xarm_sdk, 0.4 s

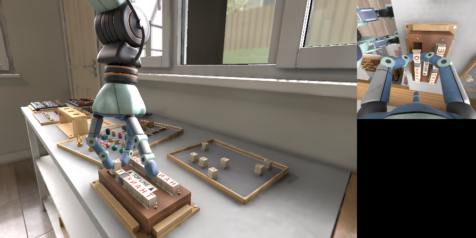R 337 19 829, -15 -9 -98, 84 -53 -8, 80, tips 0 -15 147, 14 8 147, -97 56 127. Base. Camera 183 -297 1003, 69 68 -25, 71 -71 2
arm.set_servo_cartesian([337.5, 19.4, 828.8, -175.4, 8.8, 58.4])
arm.set_gripper_position(479)
arm.move_thumb(0.0, -15.4, 146.7)
arm.move_index(14.2, 8.2, 147.0)
arm.move_middle(-97.5, 56.0, 126.9)
base.move(0.0, 0.0, 0.0)

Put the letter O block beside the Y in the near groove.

arm.set_servo_cartesian([339.1, 19.4, 823.5, -175.4, 8.8, 58.4])
arm.set_gripper_position(390)
arm.move_thumb(0.0, -12.8, 145.7)
arm.move_index(11.3, 5.3, 145.8)
arm.move_middle(-97.8, 55.7, 126.3)
